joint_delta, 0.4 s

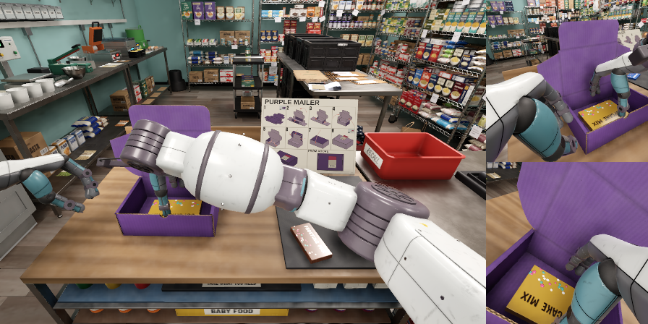R joints 100 8 -74 94 35 -95 75, 752 201 82, 3 0 -100, 100 0 3, 99, tips 21 0 153, 30 118 155, 6 119 154. L joints 86 86 -62 111 109 -36 9, 669 383 142, 5 -52 -85, -97 19 -17, 25, tips 21 -35 153, 29 -81 154, 6 -81 155. Torso joints 438. Base. Head 0 31. Camera 226 0 515, 85 0 -52, 0 -100 0

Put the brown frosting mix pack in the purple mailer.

R523557537570553488451511t500494500i500506500m500504500 L501500501501499499502501t500499499i500500500m500500500 T499 B500500500
